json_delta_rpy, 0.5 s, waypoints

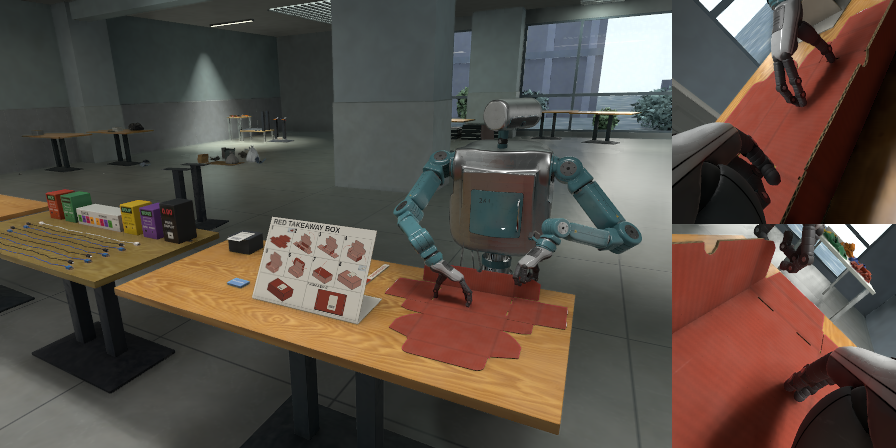R 578 -59 766, 1 2 -100, 9 100 2, 96, tips 16 -8 123, 21 106 124, 4 106 125. L 453 156 801, 7 -4 -100, -87 48 -8, 26, tips 16 -19 107, 16 -75 108, 6 -43 74. Base. Camera 1944 251 1451, -84 -46 -29, -47 88 -3

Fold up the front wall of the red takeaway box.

{"right": {"position": {"x": -2.2, "y": -1.1, "z": -10.3}, "rotation": {"roll": -1.8, "pitch": 0.6, "yaw": -0.1}, "grip": 0.99, "thumb": {"thumb_x": 0.2, "thumb_y": 0.2, "thumb_z": 0.9}, "index": {"index_x": 0.1, "index_y": 0.1, "index_z": 0.0}, "middle": {"middle_x": -1.9, "middle_y": 2.0, "middle_z": 0.9}}, "left": {"position": {"x": 11.3, "y": -84.7, "z": 10.0}, "rotation": {"roll": 0.3, "pitch": 0.6, "yaw": 13.9}, "thumb": {"thumb_x": -0.1, "thumb_y": 0.0, "thumb_z": 0.0}, "index": {"index_x": 0.0, "index_y": 0.0, "index_z": 0.5}, "middle": {"middle_x": 0.0, "middle_y": -0.8, "middle_z": -0.2}}, "base": {"forward": 0.2, "left": 0.0, "turn_left": 0.0}}
